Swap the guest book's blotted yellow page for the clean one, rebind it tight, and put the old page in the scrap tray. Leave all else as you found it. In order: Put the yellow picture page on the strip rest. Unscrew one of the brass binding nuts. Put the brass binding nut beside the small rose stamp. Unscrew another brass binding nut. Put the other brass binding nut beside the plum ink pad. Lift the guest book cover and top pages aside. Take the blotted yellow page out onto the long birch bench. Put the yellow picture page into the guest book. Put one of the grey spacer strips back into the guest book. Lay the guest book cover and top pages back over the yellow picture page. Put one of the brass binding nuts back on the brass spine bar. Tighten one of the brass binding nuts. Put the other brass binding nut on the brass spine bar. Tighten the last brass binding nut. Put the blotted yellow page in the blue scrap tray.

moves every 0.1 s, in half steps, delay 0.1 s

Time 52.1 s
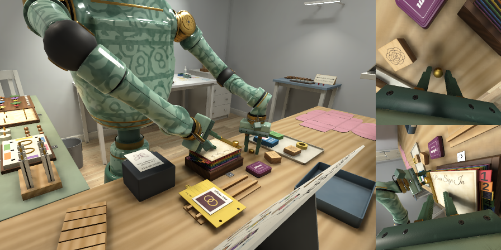C521 R528578414565554553458584466025e445501359 L568600442500600500411500546033e548536511

L493456493500528500500
L488462488500554500500e509492493
L482464481502580500500e508496487
L475464476502596500500e509494481
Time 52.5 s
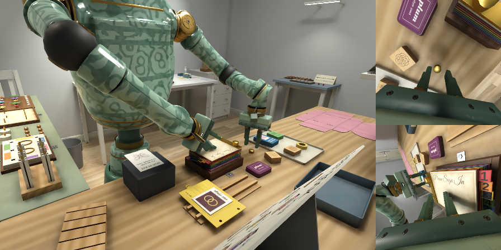C521 R528578414565554553458584466025e445501358 L566591440500600500428500569033e551533510

L473462474500602500500e511492481
L475462476500604500500e509492481
L475464476500604498500e509494477
L475464476500604498500e508494475
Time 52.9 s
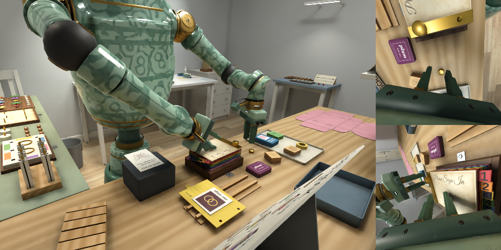C521 R528578414565554553458584465025e445501359 L560583434500600500497500600033e553531506

L475468476502604500500e506498475
L475472476502602500500e504500472
L475478476502602500500e500502472
L473482474500604500500e496504471
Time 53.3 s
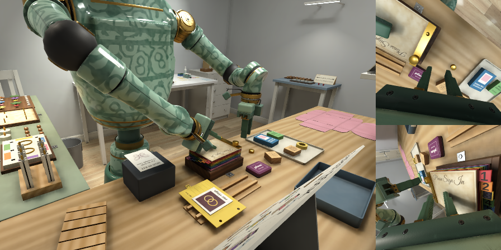C521 R528578414565554553458584466025e445501358 L555576429501600500569500573033e553531500

L473488474500604500500e494508471
L473492474500602500500e490512470
L475494474502604500500e488514470
L475496476502602500500e486514470
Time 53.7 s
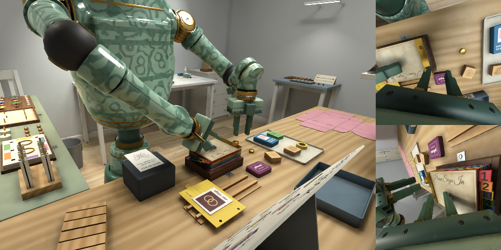C521 R528578414565554553458584466025e445501359 L550574424500600500599500512033e552533495

L477496479500590500500
L482496483500572500500
L491498491500542500500
hold
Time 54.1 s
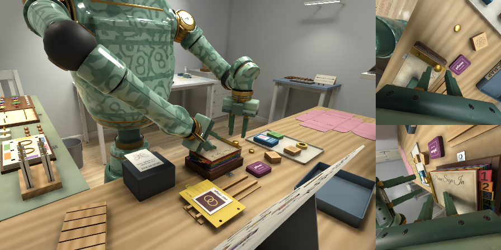C521 R528578414565554553458584466025e445501359 L545573419500600500583500444033e550535489

L500500500
hold
L500502500
L500518502500490500500
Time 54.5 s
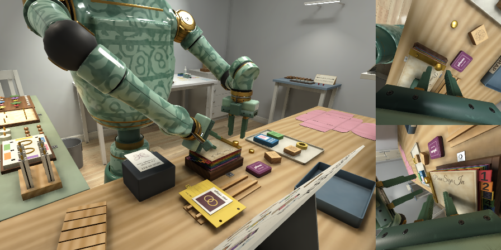C521 R528578414565554553458584466025e445501359 L545573419500600500582500443033e550535489

L500534502500482500500
L500536500500486500500
L500526500
L500514502e488514502
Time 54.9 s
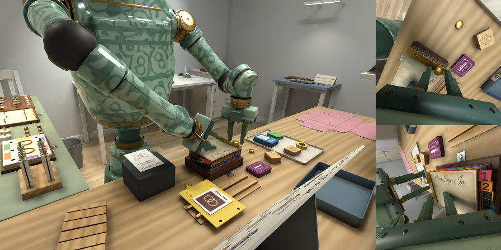C521 R528578414565554553458584466025e445501359 L545580419500600500587500450033e546539490

L500504500
hold
hold
L500500500500488500467
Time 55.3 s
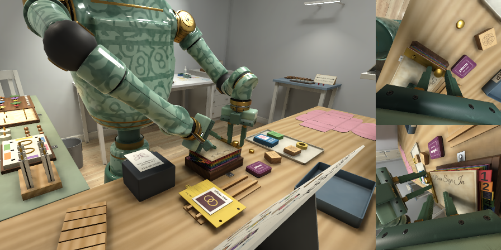C521 R528578414565554553458584466025e445501358 L545581419500600500587500450033e545540490

L500500500500470500500
L500498500500434500500
L500498500498400500500e502496502
L500500502498384500500
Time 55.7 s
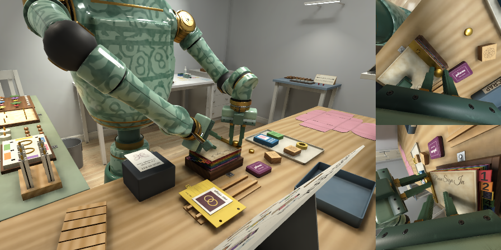C521 R528578414565554553458584466025e445501359 L545581419500600500600500495021e546539490

L500500502500380502500e502498500
L500500502500382502500
L498500500500382500500
L498500500500380500500e504496501
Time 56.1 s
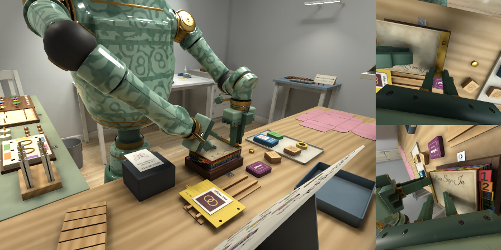C521 R528578414565554553458584466025e445501359 L545581419500600500567500575021e547538490

L498500500500380502500
L498500500500382502500e502498500
L498500500498382500500
L498500500498380500500e502500502
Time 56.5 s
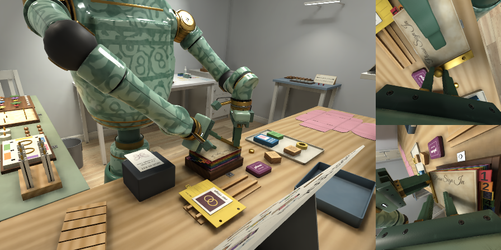C521 R528578414565554553458584465025e445501359 L545581419500600500483500599021e548537490

L498500500498380502500
L498500500498382502500
L498500500500382502500e502498500
L498500498500382500500
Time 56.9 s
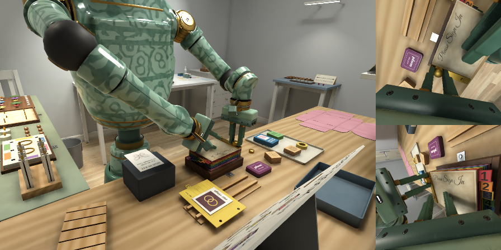C521 R528578414565554553458584465025e445501358 L545581419500600500418500558021e549536491

L498500498500380500500
L498500498498380502500e500498500
L500500498498382502500
L500500498498380500500
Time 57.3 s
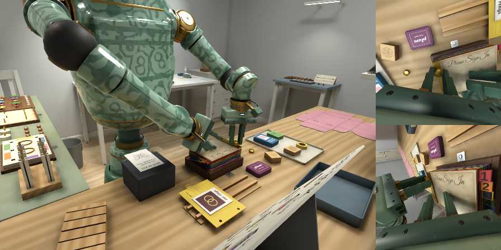C521 R528578414565554553458584465025e445501359 L545581419500600500408500462021e549535491

L500500498498380500500e502498500
L500500500498382502500
L500500500498382502500e502500500
L500500500500380500500
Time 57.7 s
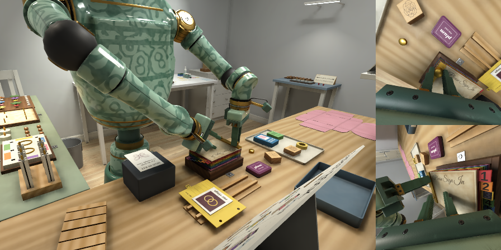C521 R528578414565554553458584466025e445501359 L545581419500600500462500408021e550535491

L500500500500388500500
L500500500498430500500e498500502
hold
hold
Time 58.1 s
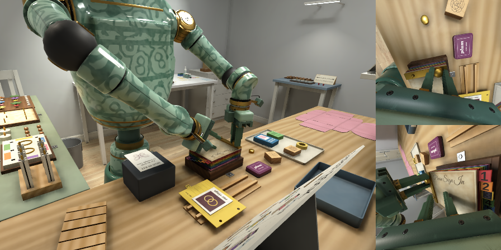C521 R528578414565554553458584466025e445501359 L545581419500600500525500403021e551534491

L500500500500500500500
hold
L500500500500502500512
L500500500500512500500
L500500500500528500500
L500500500500564500500
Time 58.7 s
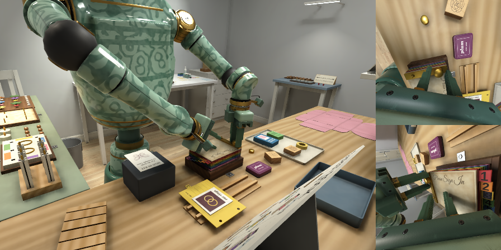C521 R528578414565554553458584466025e445501359 L545581419500600500519500402033e551534491

L500498500500600500500e496506501
L500498500500616500500
L500500500500620500500
L502500502500618498500e496504499
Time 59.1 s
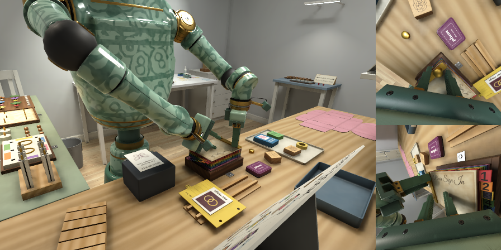C521 R528578414565554553458584466025e445501358 L545581419500600500448500415033e550535491

L500498502500618498500
L498498500502618500500e494506497
L500500500502620500500
L500500500500620500500
